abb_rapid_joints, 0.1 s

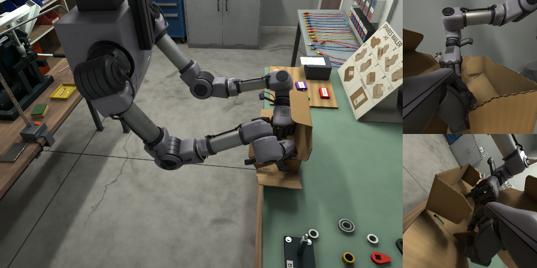R joints 17 -8 100 28 -84 -83, 566 -125 878, 45 -1 -89, 17 98 7, 0, tips 15 36 107, 21 49 110, 5 45 62, -12 43 56, -28 40 51. L joints 34 -10 70 48 -99 -75, 540 11 865, -8 -31 -95, 2 95 -31, 0, tips 21 -44 81, 21 -52 126, 5 -44 74, -11 -40 66, -27 -38 60. Torso joints 467. Base. Camera 367 -829 1660, -10 73 -67, 99 9 -5
T_ROB_R: MoveAbsJ [17.0,-8.1,99.7,28.1,-84.3,-82.9], vmax, fine, tool0;
T_ROB_R: g_MoveTo 0.0;
T_ROB_R: Set_thumb [14.7,36.3,107.5];
T_ROB_R: Set_index [21.0,48.7,109.7];
T_ROB_R: Set_middle [5.0,45.4,62.5];
T_ROB_R: Set_ring [-11.8,42.8,56.0];
T_ROB_R: Set_little [-27.7,40.0,50.9];
T_ROB_L: MoveAbsJ [33.6,-10.3,69.5,47.6,-98.9,-75.0], vmax, fine, tool0;
T_ROB_L: g_MoveTo 0.0;
T_ROB_L: Set_thumb [21.0,-43.9,80.6];
T_ROB_L: Set_index [20.8,-51.6,125.9];
T_ROB_L: Set_middle [5.0,-43.8,74.2];
T_ROB_L: Set_ring [-11.3,-40.2,66.1];
T_ROB_L: Set_little [-27.0,-37.6,59.8];
Set_torso [467.0];
Set_base [0.0,0.0,0.0];

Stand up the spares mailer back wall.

T_ROB_R: MoveAbsJ [17.1,-8.1,98.8,28.2,-84.2,-83.3], vmax, fine, tool0;
T_ROB_R: Set_thumb [19.4,54.4,99.1];
T_ROB_R: Set_index [20.0,30.5,94.0];
T_ROB_R: Set_middle [5.0,44.6,63.1];
T_ROB_R: Set_ring [-11.7,42.9,56.0];
T_ROB_R: Set_little [-27.5,40.0,50.8];
T_ROB_L: MoveAbsJ [33.5,-11.0,79.4,48.3,-105.4,-67.6], vmax, fine, tool0;
T_ROB_L: Set_thumb [21.0,-44.0,80.7];
T_ROB_L: Set_index [20.8,-49.6,124.9];
T_ROB_L: Set_middle [5.0,-43.8,74.1];
T_ROB_L: Set_ring [-11.2,-40.3,66.0];
Set_base [-0.1,0.0,0.0];
